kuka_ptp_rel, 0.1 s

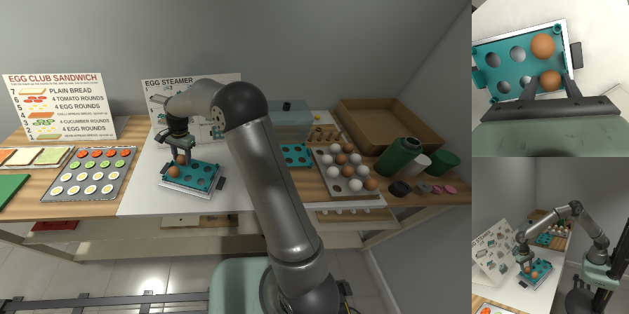R joints -26 40 10 83 5 63 59, 498 349 56, -19 10 -98, 45 89 1, 51. Torso joints 478. Base. Head -2 49. Camera 10 147 626, 65 -3 -76, -4 -100 0

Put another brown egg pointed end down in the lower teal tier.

PTP_REL {A1 -0.01, A2 -0.13, A3 0.00, A4 -0.12, A5 0.01, A6 0.25, A7 0.03}
GRIP(56.3)
